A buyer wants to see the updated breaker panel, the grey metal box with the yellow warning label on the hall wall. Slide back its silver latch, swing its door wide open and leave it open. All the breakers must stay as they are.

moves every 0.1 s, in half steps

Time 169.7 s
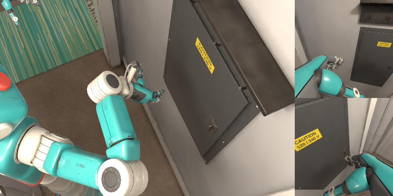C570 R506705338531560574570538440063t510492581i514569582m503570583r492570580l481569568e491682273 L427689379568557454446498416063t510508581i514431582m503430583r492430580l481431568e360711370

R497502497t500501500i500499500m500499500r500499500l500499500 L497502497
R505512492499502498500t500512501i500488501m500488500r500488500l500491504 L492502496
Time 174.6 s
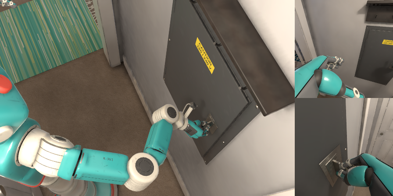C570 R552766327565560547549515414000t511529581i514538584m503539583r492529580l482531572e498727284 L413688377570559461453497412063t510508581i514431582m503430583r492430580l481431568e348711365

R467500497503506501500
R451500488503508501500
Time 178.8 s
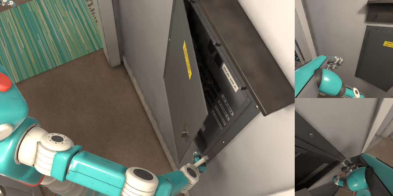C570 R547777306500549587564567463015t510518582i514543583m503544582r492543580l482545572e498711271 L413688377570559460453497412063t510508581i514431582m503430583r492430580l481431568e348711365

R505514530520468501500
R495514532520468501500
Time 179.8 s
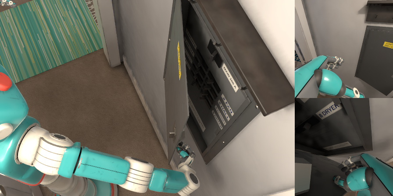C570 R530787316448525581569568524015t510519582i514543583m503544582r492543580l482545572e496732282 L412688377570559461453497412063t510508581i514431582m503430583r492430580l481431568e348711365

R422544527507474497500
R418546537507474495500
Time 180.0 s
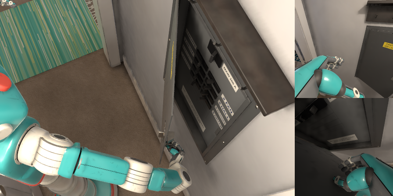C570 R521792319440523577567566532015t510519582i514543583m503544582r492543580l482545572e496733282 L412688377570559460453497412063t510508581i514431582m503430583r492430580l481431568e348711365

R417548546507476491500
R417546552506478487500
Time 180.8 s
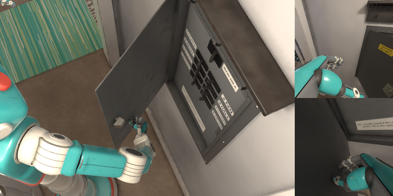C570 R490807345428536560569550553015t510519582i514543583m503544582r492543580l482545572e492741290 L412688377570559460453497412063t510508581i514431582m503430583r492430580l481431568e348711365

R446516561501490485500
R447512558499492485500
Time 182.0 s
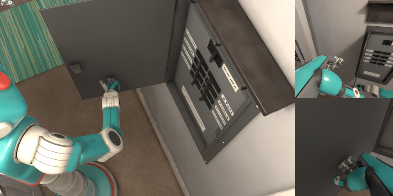C570 R464806383436555553575532558015t510519582i514543583m503544582r492543580l482545572e473755307 L412688378570559460453497412063t510508581i514431582m503430583r492430580l481431568e348711365

R485490540500502494500
R487490533500502496500
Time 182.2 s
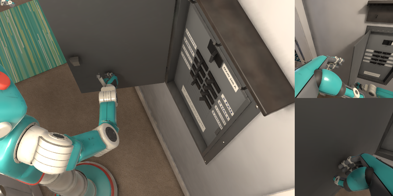C570 R463805387437556553576530558015t510519582i514543583m503544582r492543580l482545572e470755310 L412688378570559460453497412063t510508581i514431582m503430583r492430580l481431568e348711365

R490492525
R494494517501500497500
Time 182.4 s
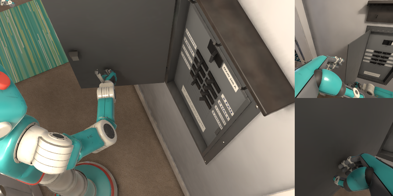C570 R462804390438557554576529557015t510519582i514543583m503544582r492543580l482545572e468755313 L412688378571559460453497412063t510508581i514431582m503430583r492430580l481431568e348711365

R497498510
R499500503
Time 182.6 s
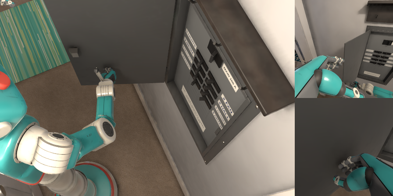C570 R461804391438557554577529558015t510519582i514543583m503544582r492543580l482545572e468755314 L412688378570559460453497412063t510508581i514431582m503430583r492430580l481431568e348711365

hold
hold
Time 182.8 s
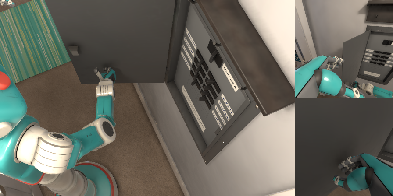C570 R461804391438557554577529558015t510519582i514543583m503544582r492543580l482545572e468754314 L412688378570559460453497412063t510508581i514431582m503430583r492430580l481431568e347711365

hold
hold
hold
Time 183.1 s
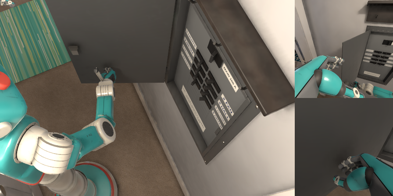C570 R461804391438557554577529558015t510519582i514543583m503544582r492543580l482545572e468754314 L412688378570559460453497412063t510508581i514431582m503430583r492430580l481431568e347711365

R503502497
R505502496
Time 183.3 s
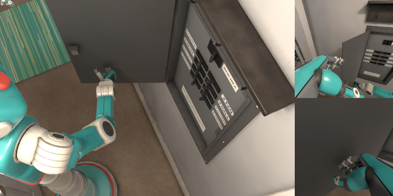C570 R462804391438557554577529558015t510519582i514543583m503544582r492543580l482545572e468754314 L412688378570559460453497412063t510508581i514431582m503430583r492430580l481431568e348711365

hold
hold
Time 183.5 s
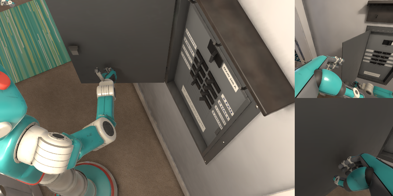C570 R462804391438557554577529558015t510519582i514543583m503544582r492543580l482545572e468754314 L412688378570559460453497412063t510508581i514431582m503430583r492430580l481431568e348711365

R505506473498498501500t500497500i500502500m499502500r500503501l500503500
R510512447t500485500i500514500m499514500r500514501l500513500
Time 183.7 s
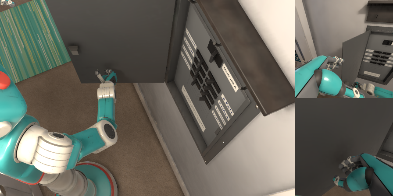C570 R462805387438558553576529558018t510517582i514545583m503545582r492545580l482547572e469755312 L411688378571559460453497412063t510508581i514431582m503430583r492430580l481431568e348711365

R514516424497496503500t500474499i500525499m500525500r500525500l499520497
R517520415496496506500i500521499m500522500r500521500l499518496
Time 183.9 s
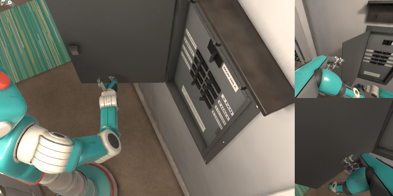C570 R464806379436557551575531559051t509501583i514562583m502562583r491562581l481561571e472756305 L411688378571559460453497412063t510508581i514431582m503430583r492430580l481431568e347711365

R513518425498496505500i500513499r500513499l500511496
R509514445500496504500l500505497
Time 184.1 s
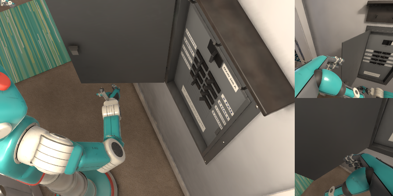C570 R465808371434557550573533559063t509493581i514569582m502569583r491569581l481567568e475756299 L412688377570559460453497412063t510508581i514431582m503430583r492430580l481431568e347711365

R506508470499498503500
hold
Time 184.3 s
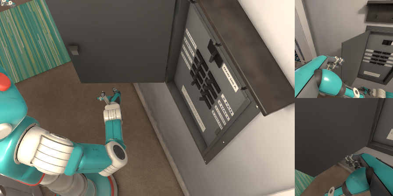C570 R466808369434556549573534560063t510492581i514569582m502570583r491570580l482567569e477755296 L412688377570559460453497412063t510508581i514431582m503430583r492430580l481431568e348711365

hold
Rl500502499
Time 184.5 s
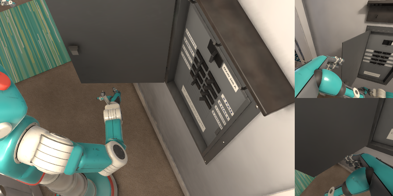C570 R466808370434556549573534559063t510492581i514569582m502570583r491570580l482567569e477755296 L412688378570559460453497412063t510508581i514431582m503430583r492430580l481431568e348711365

hold
hold
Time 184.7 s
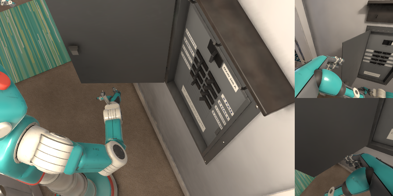C570 R466808370434556549573534559063t510492581i514569582m502570583r491570580l482568568e477755296 L412688378570559460453497412063t510508581i514431582m503430583r492430580l481431568e348711365

hold
hold
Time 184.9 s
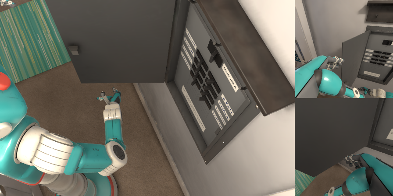C570 R466808369434556549573534559063t510492581i514569582m502570583r491570580l482569568e477755296 L412688377570559460453497412063t510508581i514431582m503430583r492430580l481431568e348711365

hold
hold
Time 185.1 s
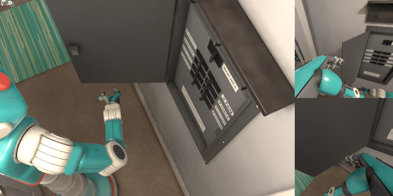C570 R466808369434556549573534559063t510492581i514569582m502570583r491570580l482569568e477755296 L412688377570559460453497412063t510508581i514431582m503430583r492430580l481431568e348711365

hold
hold
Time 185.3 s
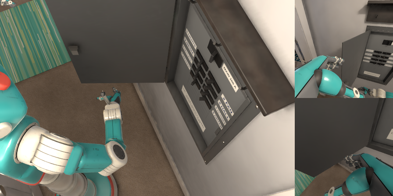C570 R466808370434556549573534559063t510492581i514569582m502570583r491570580l482569568e477755296 L412688378570559460453497412063t510508581i514431582m503430583r492430580l481431568e348711365

hold
hold
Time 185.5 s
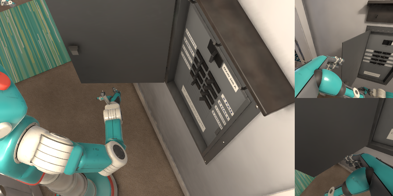C570 R466808370434556549573534559063t510492581i514569582m502570583r491570580l482569568e477755296 L412688378570559460453497412063t510508581i514431582m503430583r492430580l481431568e348711365

done
